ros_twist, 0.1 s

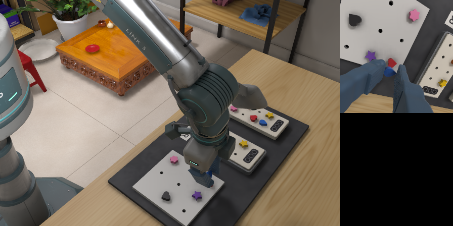R 738 54 67, 2 21 -98, 6 98 21, 20. Camera 885 -396 660, -35 64 -68, 88 48 0

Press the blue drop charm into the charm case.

twist: {linear: {x: 0.035, y: 0.081, z: -0.003}, angular: {x: -0.02, y: -0.01, z: -1.42}}
gripper: {position: 0.014}
